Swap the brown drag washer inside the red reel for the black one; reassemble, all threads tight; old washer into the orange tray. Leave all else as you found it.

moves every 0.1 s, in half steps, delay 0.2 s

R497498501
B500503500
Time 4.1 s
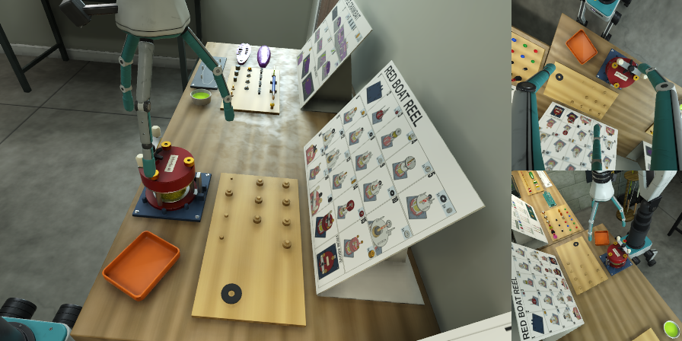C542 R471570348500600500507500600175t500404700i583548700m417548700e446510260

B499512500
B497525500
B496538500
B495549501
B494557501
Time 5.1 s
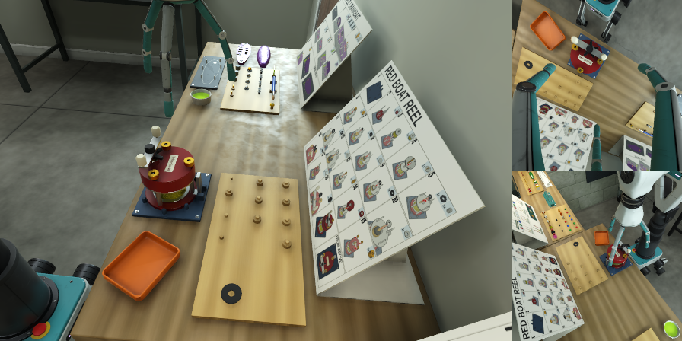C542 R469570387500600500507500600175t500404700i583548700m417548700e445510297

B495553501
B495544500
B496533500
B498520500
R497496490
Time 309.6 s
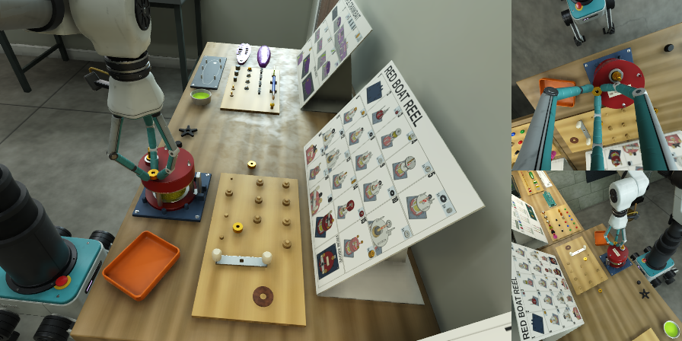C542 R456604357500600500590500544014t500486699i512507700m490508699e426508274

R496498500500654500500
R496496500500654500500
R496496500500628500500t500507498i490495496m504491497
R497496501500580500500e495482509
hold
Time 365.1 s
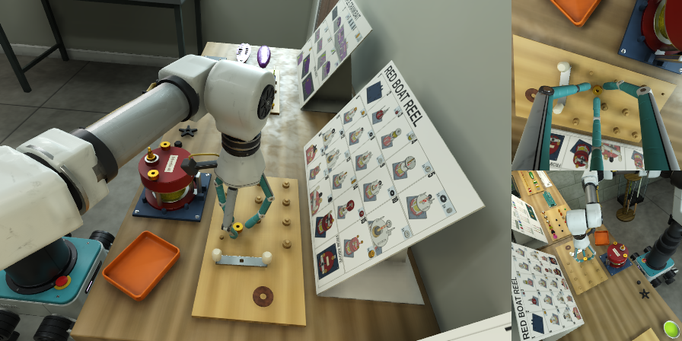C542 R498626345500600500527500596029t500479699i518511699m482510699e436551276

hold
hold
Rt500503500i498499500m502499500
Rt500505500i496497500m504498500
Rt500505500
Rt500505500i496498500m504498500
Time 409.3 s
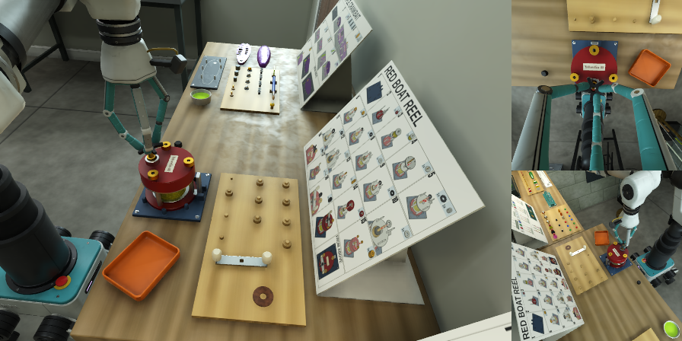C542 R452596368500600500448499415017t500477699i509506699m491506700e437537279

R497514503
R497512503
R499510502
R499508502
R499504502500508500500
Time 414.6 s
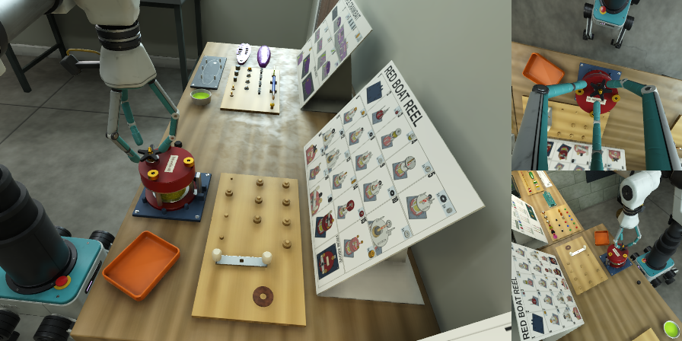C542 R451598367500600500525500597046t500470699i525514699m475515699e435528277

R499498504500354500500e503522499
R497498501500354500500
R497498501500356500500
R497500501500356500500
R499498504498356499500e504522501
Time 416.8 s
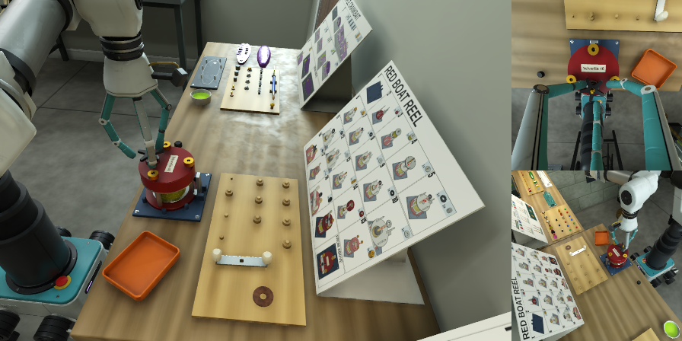C542 R452601367500600500448500414043t500472699i523513699m476514699e437543278

Ri496498501m503498501
Rm503498501
Ri496498500m504498500
Ri495497500m505497500
Ri495497500m505497500
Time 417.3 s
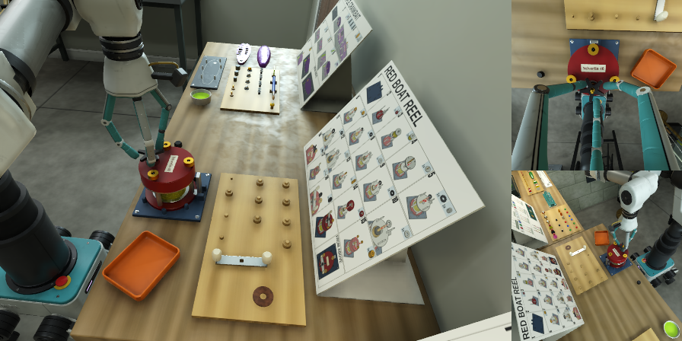C542 R451601367500600500448500414036t500471699i518510700m480511700e437543278

Ri495497500m504498500
Ri495497500m505497500
Ri495497500m505497500
Ri495497500m505497500
Ri495497500m505497500
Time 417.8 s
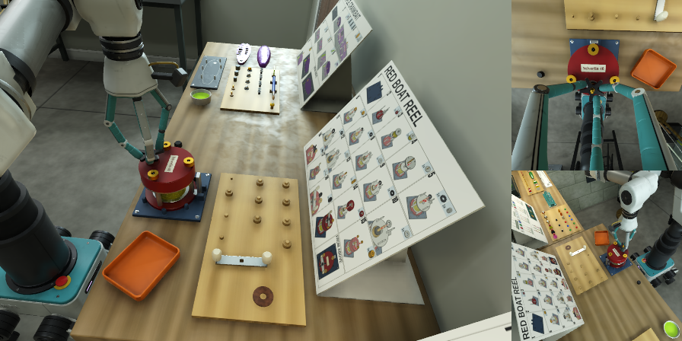C542 R451601367500600500448500414023t500471699i510505700m489507700e437543278

Rt500502500i496498499m503498499
Rt500507499i491495496m508496497
Rt500511497i486493493m513493494
Rt500511497i485492493m515492493
R497498503500508500500t500509497
R497498503501546498500t500508498m515494494
R495498507501592498500i486493494e497486497
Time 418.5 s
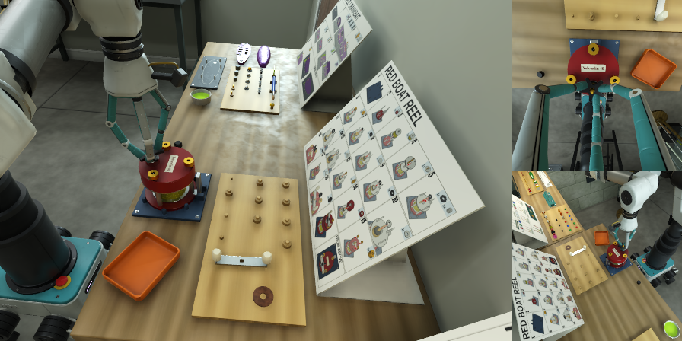C542 R451601367500600500448500414017t500474699i507504700m490504699e437543278

R495498509498626499500e499480497
R496496509498640499500
R498498510500646500500
R498498510500646500500
R501498509500646500500
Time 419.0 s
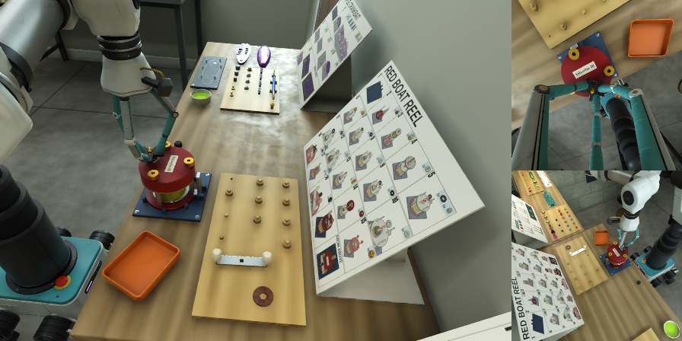C542 R451601368500600500409500459017t500475698i508504700m491505699e438541279

R503498510500646500500t500506499i485493494m514494495e499480502
R505498508500646500500
R506498507500648500500
R507498505500648500500m515493494
R507498503498646499500e498480499
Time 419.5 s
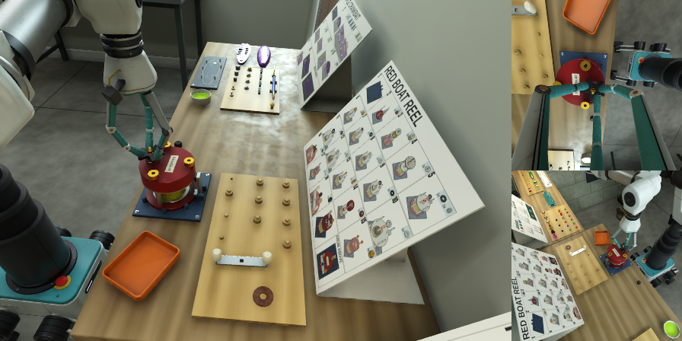C542 R451602371500600500425500566017t500476698i508505700m491506699e438537280

R508498501498646499500e497478501
R509498499498646499500e496478499
R508498497500646500500e494482493
R507498494500646500500i483493493m515493494
R507498492500646500500
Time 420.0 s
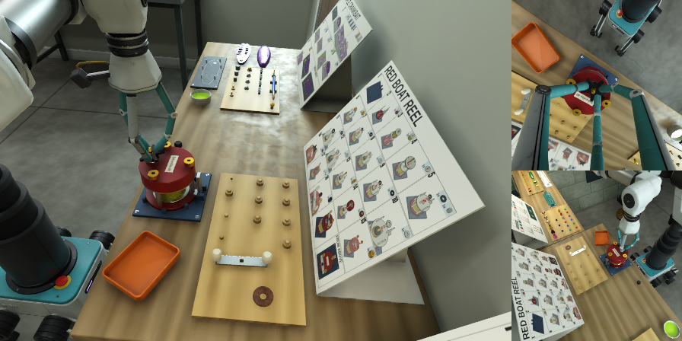C542 R453602371500600500520500598017t500476698i509505700m492507699e438532281

R505498491500648500500i483494493
R504498491500648500500t500504499e490478492
R502498490500646500500i482494493
R498498489500646500500m514494494
R495498490500646500500i481495493
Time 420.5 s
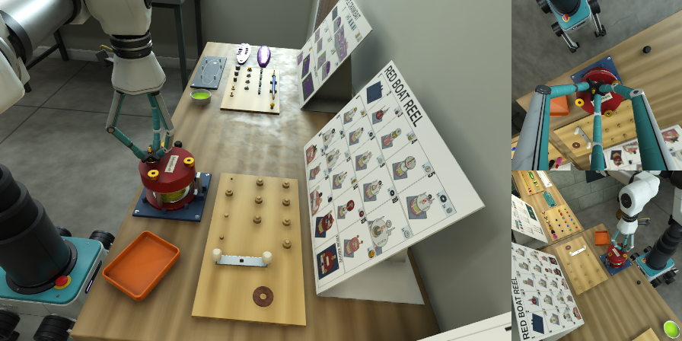C542 R454602370500600500595500531017t500476698i509505700m492506699e436528280

R495498490500646500500
R495498492498638499500e490476492
R494498493498600499500e492482493
hold
R496498499500520500500
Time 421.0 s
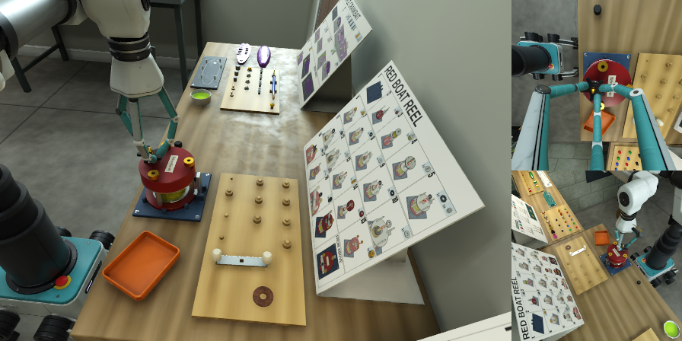C542 R454602368500600500582500442017t500476698i509505700m492506699e435526278

hold
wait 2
R498496499t500502500i490498497m507498498
R497494501t500499500i500500501m500500501
R497484501i501501500m499500500
R497474501500492500500t500499500i501501500m499501500
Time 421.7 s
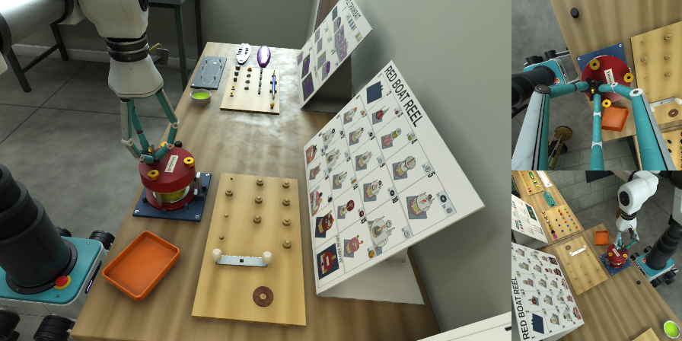C542 R454602368500600500565500424018t500475699i509505700m492506699e434524278

R496476500500454500500t500498500i501501499m498501499
R493484502500408500500t500497500i502502500m497502500
R493494502497374501500t500491500i511507499m487507500
R493498502498360499500i514508499m486508500e503522497
R492498503498356499500t500496501m489506500
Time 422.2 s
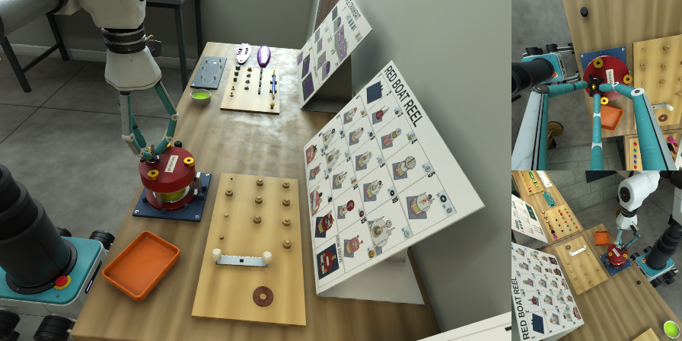C542 R453598367500600501580500440023t500472699i512506700m489507699e434524278

R490498503500356500500t500501501i505503500
R491498501500356500500t500503500
R493498502499356502500t500504500m499500500
R493498502498354499500t500504500e502522494
R495498502498354499500t500503500
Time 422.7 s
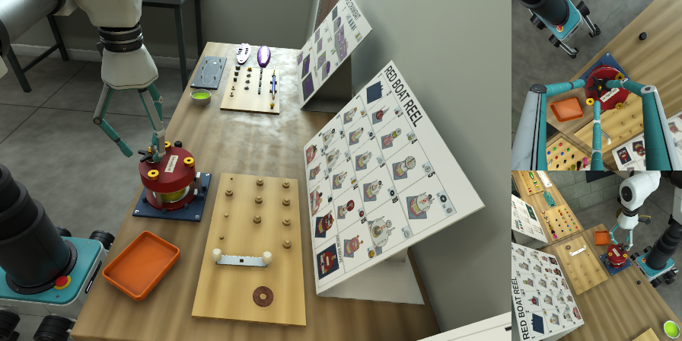C542 R452598367500600500589500546048t500467699i525515699m475515699e435530277

R497500503500354500500
R499498502500356500500
R499498502500356500500e501520498
R497498501498356499500
R497498501498354499500
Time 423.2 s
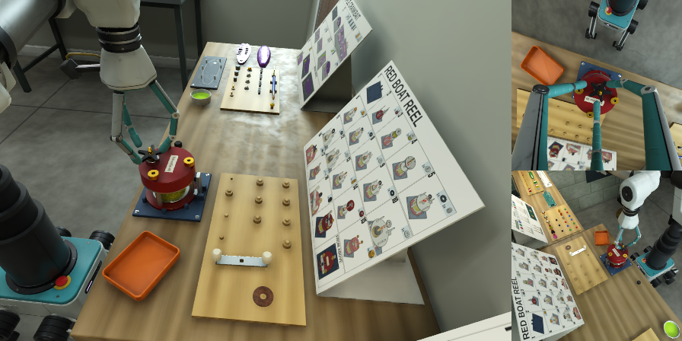C542 R452598367500600501504499600046t500470699i525515699m475515699e436534277

R497498503498354499500
R499500504500354500500
R499498502500356500500e501520498
R497498501500356500500
R497498501500356500500
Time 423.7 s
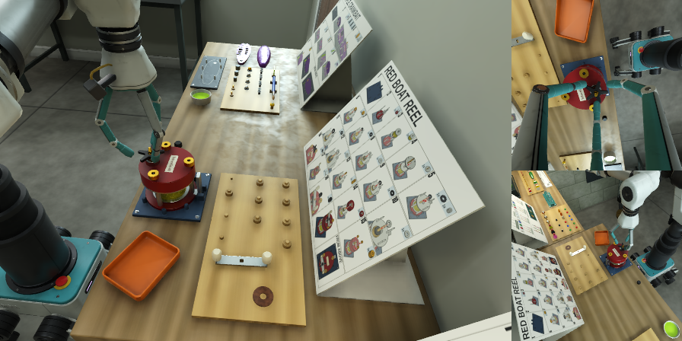C542 R452598367500600500415500553046t500470699i525515699m475515699e437539278

R497498503500354500500
R499498504500354500500e501518498
R499498504500354500500
R499498502501362498500e495488492
R497506501501402498500
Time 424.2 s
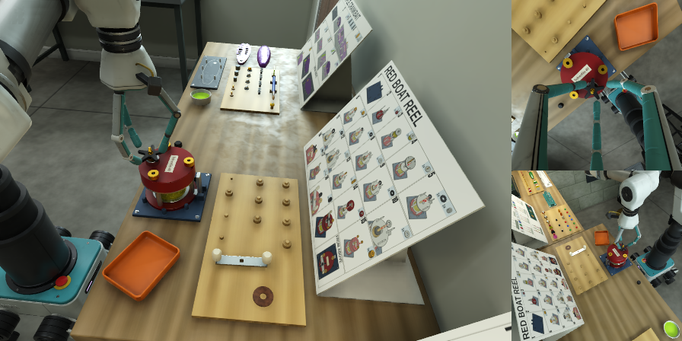C542 R451598367500600500407500463046t500470699i525515699m475515699e437542278

R497512501499446497500e495486492
R497516501
R499516502
R499510502500500500500
hold
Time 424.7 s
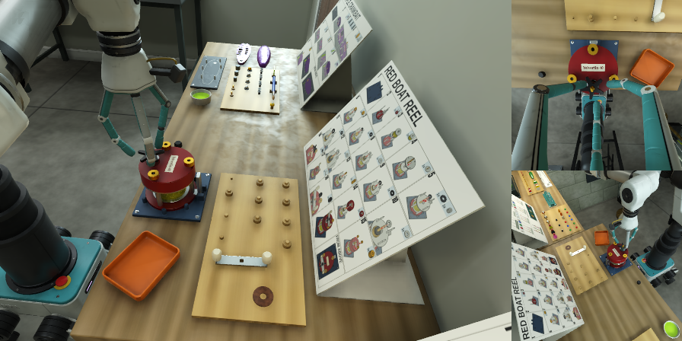C542 R452600367501600500449500414046t500470699i525515699m475515699e437541278

hold
hold
Rt500503500i498499500m502499500
Rt500505500i496498500m504497500
Rt500499500i496498500m504497500
Ri496498500m504498500
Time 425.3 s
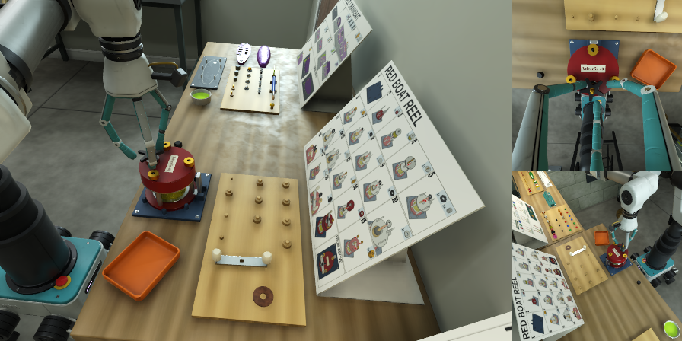C542 R452602367500600500448500414042t500472700i523514699m477514699e437541278

Rt500499500i496498500m504498500
Ri496497500m504498500
R497498503i496497500m504498500
Ri496498500m504498500
Ri496498500m504498500
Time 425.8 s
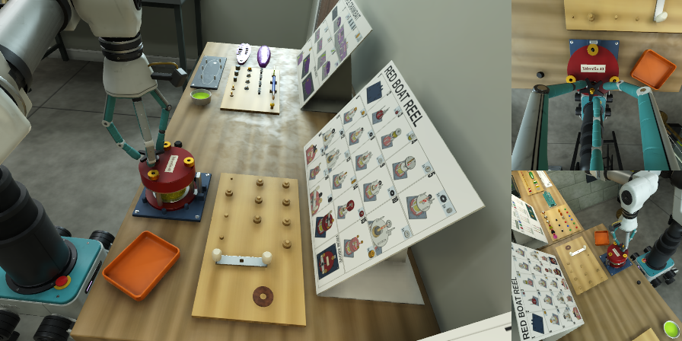C542 R452602367500600500448500414034t500470700i518510699m482510699e437541278

Ri496498500m504497500
Ri496498500m504497500
Ri496498500m504498500
Ri496498500m504498500
Ri496498500m504498500
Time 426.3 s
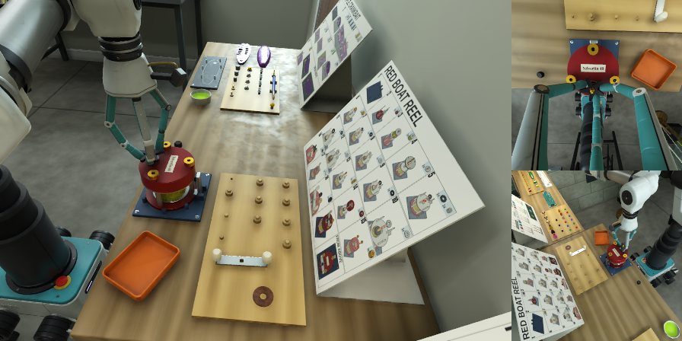C542 R451602367500600500448500414024t500470700i511507699m489506699e437541278

Ri496497500m500500499
Rt500503499i497498498m504498498
Rt500508498i492496496m509495496
Ri492496496m510495497
R499498502500508500500i490495496m511494496
R497498503500546500500t500506499i489494496m511494496
R495498507500592500500t500507498i488494495m512494495
R495498509500626500500t500508498i487493495m514493495
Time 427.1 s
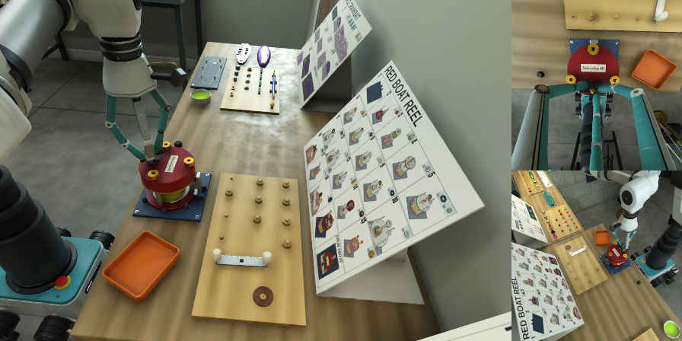C542 R451602367500600500446500416018t500473699i508504699m491505699e437541278

R496498509500642500500t500509498i486493494m515493494e499482502
R496498509500646500500t500508498e498482499
R498498510500646500500e499476504
R501498509500646500500
R503498510500646500500
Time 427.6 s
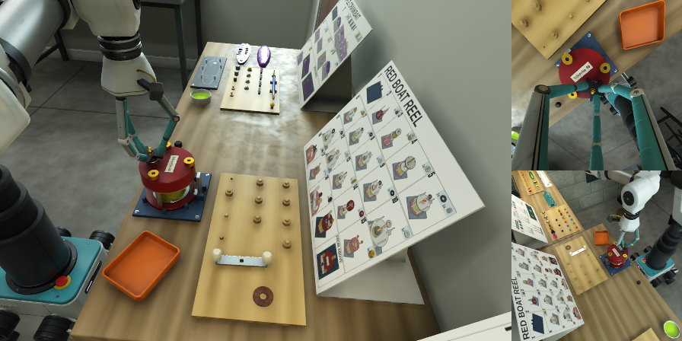C542 R450602369500600500401500489017t500475698i508505699m491505699e437538279

R505498508498648499500
R506498507498648499500t500506499i487493495m515493494
R507498505498648499500e498480499
R508498501500646500500e495480496
R509498499500646500500e495480496
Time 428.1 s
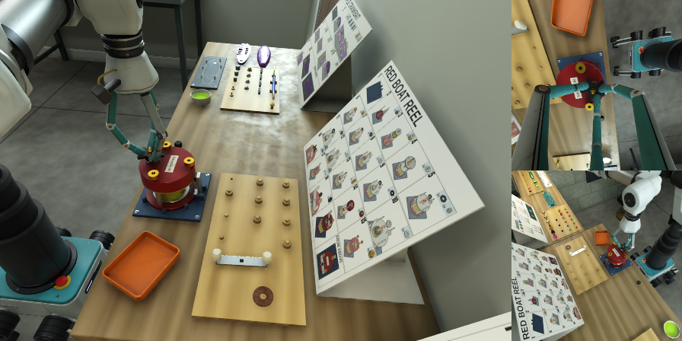C542 R451602371500600500441500581017t500476698i508505699m491506699e438534281

R509498499500646500500e495482496
R508498497500646500500i486493494m515491493e494480498
R507498494498646499500i485493494
R505498493500648500500i485494494m515492494
R504498491500648500500
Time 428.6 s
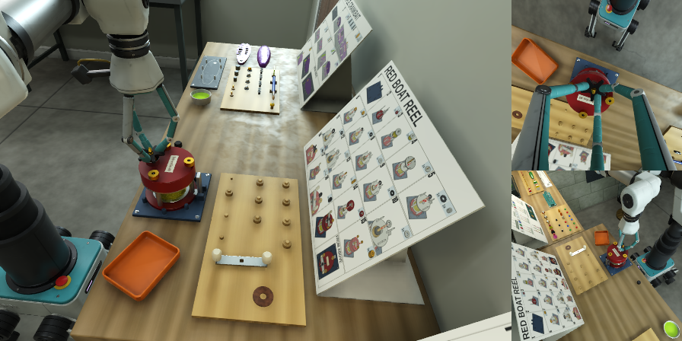C542 R453602371500600500540500592017t500476698i509506700m492506699e437530280

R504498491500648500500i484494494
R502498490500646500500m514492494e490480492
R499498491498646499500e491476495
R497498490498646499500i483496494e490476492
R495498492500646500500e490478494
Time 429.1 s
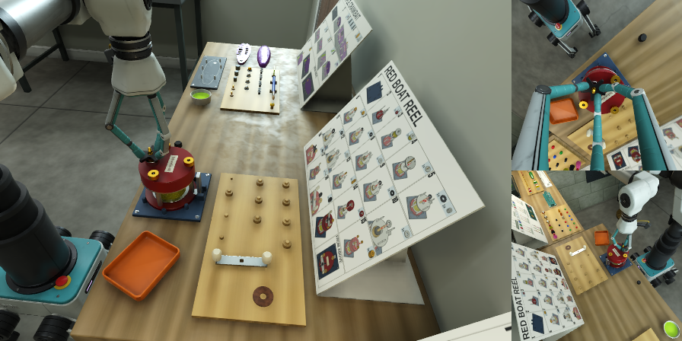C542 R454602369500600500599500511017t500476698i510505700m493506699e436526279

R495498492500638500500
R495498496500600500500
R496498499
hold
Rt501501500i487499496m510496496
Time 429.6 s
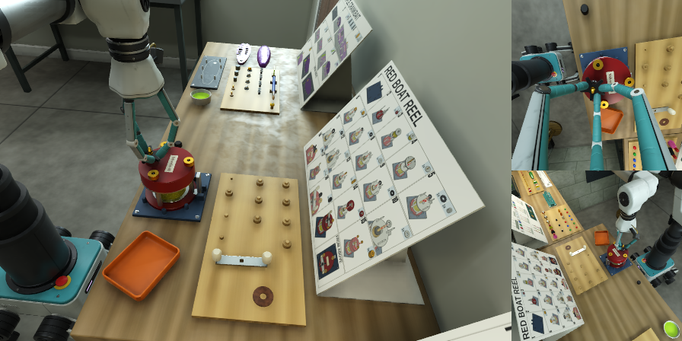C542 R454602368500600500569500427017t500475699i510505699m493505699e434522278

hold
Ri485498495m510497496
Rt500501500i493499498m505498498
Ri500500501m501500500
R497490501t500499500i501501500m500501500
R497478501t500499500i501501500m499501500
R497474501500476500500t500498499i501501499m498501499
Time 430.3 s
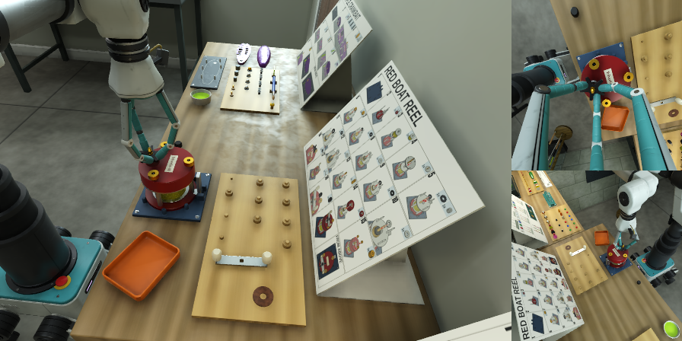C542 R454602367500600500566500425019t500474699i511505700m492505699e434522278

R495480502500432500500t500497500i502502500m497501500
R493490502500390500500t500491501i511507500m488507501e501516496
R493496502500366500500t500493501i513508500m485508501e502522494
R491498501500358500500t500497500
R490498503500354500500t500502500
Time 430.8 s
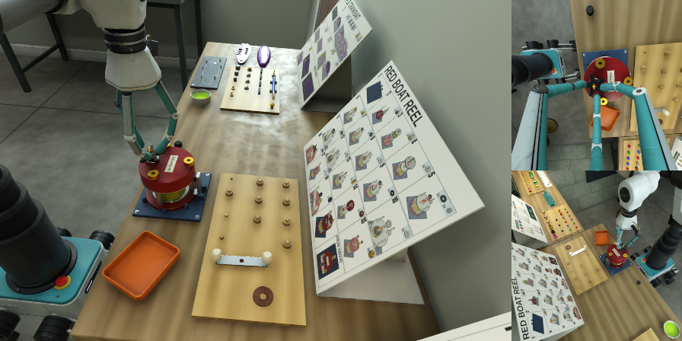C542 R453599367500600500585500447030t500468699i515508700m487508699e434522278

R490500503498354499500t500503500
R493498502498354499500t500504500i501501500e504526495
R493498502498356499500t500504500
R495498502500356500500
R497498503500356500500t500501500e501520496
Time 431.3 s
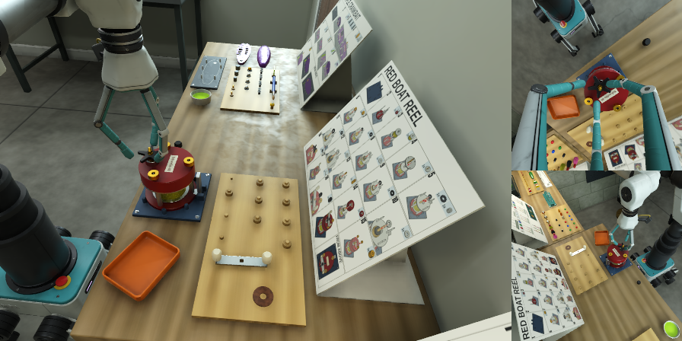C542 R452599367500600500583500556047t500469699i525515700m475515700e435528277

R497498501500354500500
R497498503500354500500
R497500503498354499500
R499498502498356499500
R499498502498356499500e503520499
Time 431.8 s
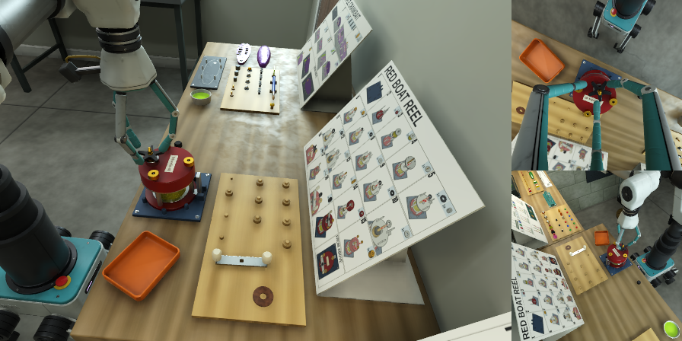C542 R451599367500600501493499600046t500471699i526515700m475515700e436533277

R499498502500356500500
R497498501500354500500
R497498503500354500500
R497498503498354499500e502518501
R499498504498356499500
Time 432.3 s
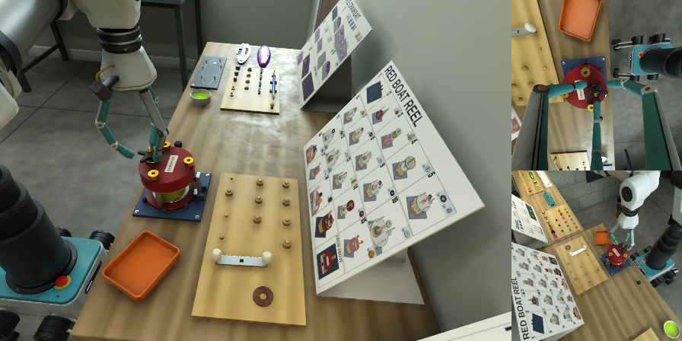C542 R452599367500600500416500553046t500471699i526515700m475515700e437536278

R499498502500356500500
R499498502500356500500
R497498501500354500500e500520496
R497502501500380500500
R497508503500424500500
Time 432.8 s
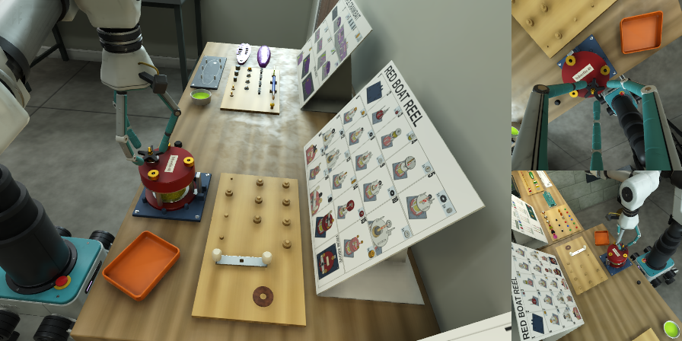C542 R452599367500600500417500445046t500471699i526515700m475515700e437541278

R499514502
R499518502
R497514501
R497508503
hold
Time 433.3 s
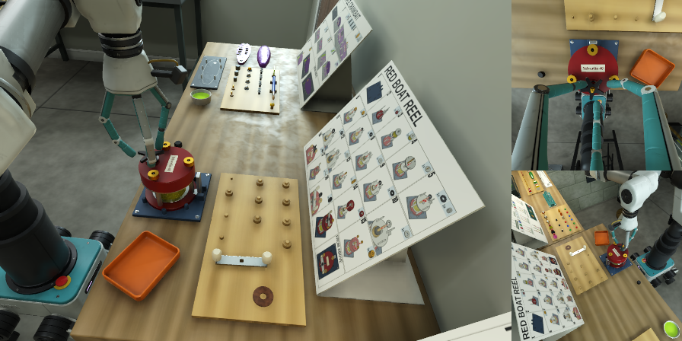C542 R452601367500600500448500415046t500471699i526515700m475515700e438544278

hold
hold
Rt500503500i497499500m503498500
Rt500505500i495497500m505497500
Rt500505500
Rt500499500i496497500m505497500
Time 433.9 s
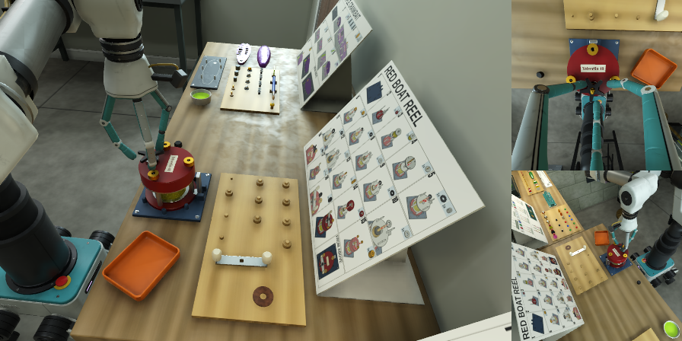C542 R451602367500600500448500415045t500471700i525515700m475514700e438544278

Ri496497500m505497500
Ri496498500m505497500
Ri495498500m505497500
Ri495498500m505497500
Ri496497500m505497500
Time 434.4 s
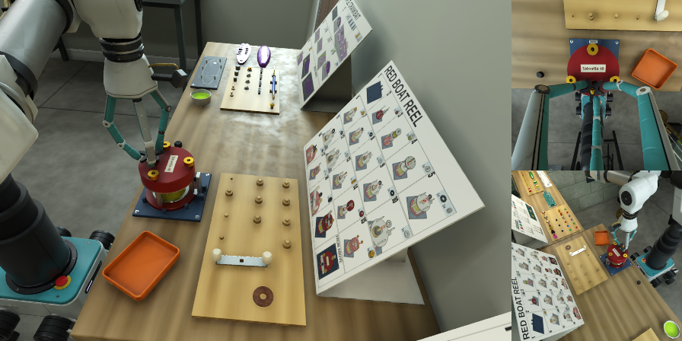C542 R451602367500600500448500415031t500471700i517510700m485509700e438544278

Ri496497500m505497500
Ri496497500m505497500
Ri496498500m501500500
Ri495498500
Rt500501500i499500500m502499499
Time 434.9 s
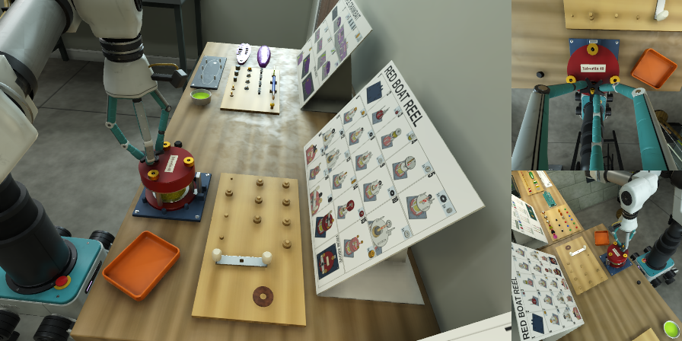C542 R451602367500600500448500415022t500471700i511506700m490506700e438544278

Rt500505499i494497498m508495497
Rt500509497i490494495m513493495
R499498502500506500500t500508498
R497498503500546500500i489495495
R496498505500590500500t500507499i488494495m514493495
R495498509499626497500t500509498i486493495m515492494e499484497
R496498509498640499500i486493494m516492493e500482500
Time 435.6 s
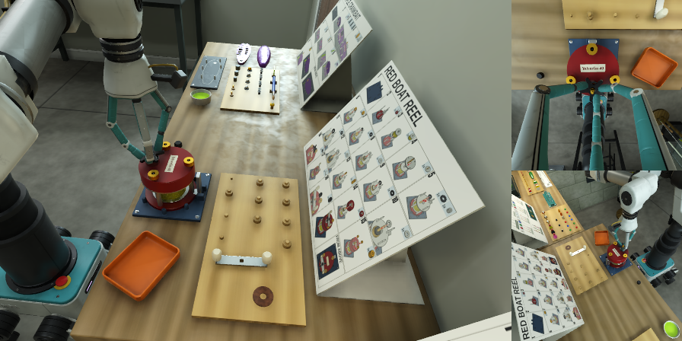C542 R451602367500600500438500422017t500474699i508504699m491505700e438544278

R496498509498646499500e500482500
R498498510500646500500m516492494e499484502
R501498509500646500500
R503498510500646500500
R503498508500646500500
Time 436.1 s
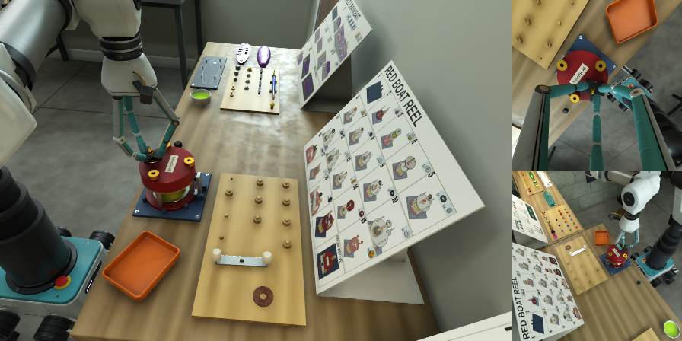C542 R450602369500600500400500509017t500475699i508505699m491505700e438540279

R506498507498646499500
R507498505498648499500e499480497
R507498503498648499500e499478502
R508498501500646500500t500506498i485493494m515492493e496480494
R507498498500646500500e495484492
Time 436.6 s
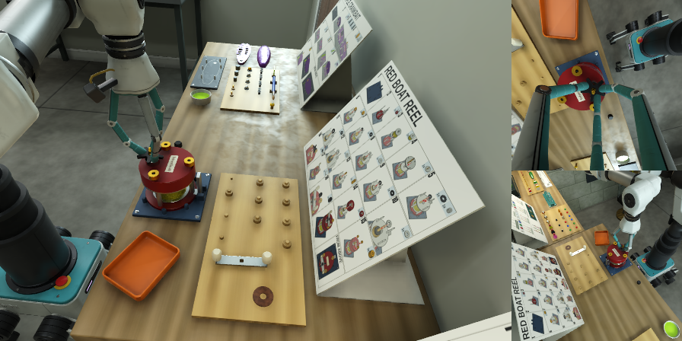C542 R452602371500600500458500591016t500476698i509505699m492506700e438537281

R508498497500646500500
R507498494500646500500
R505498493500646500500
R505498491500646500500t500505499i484494494e492480493
R504498491500646500500
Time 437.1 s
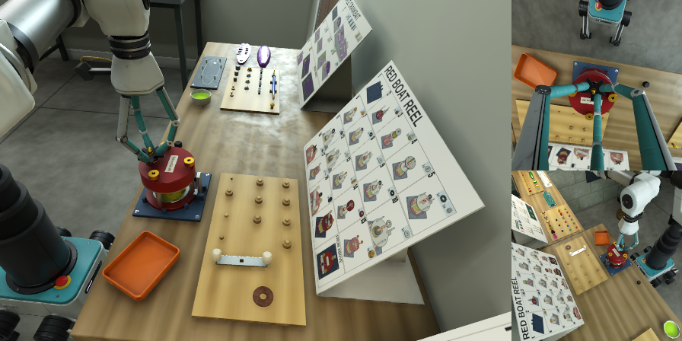C542 R453602371500600500548500587016t500477698i510505699m493506699e438534280

R502498490500646500500
R499496491500646500500i482496494m514492494
R497498490500638500500
R496498494500600500500
R497498497498556499500
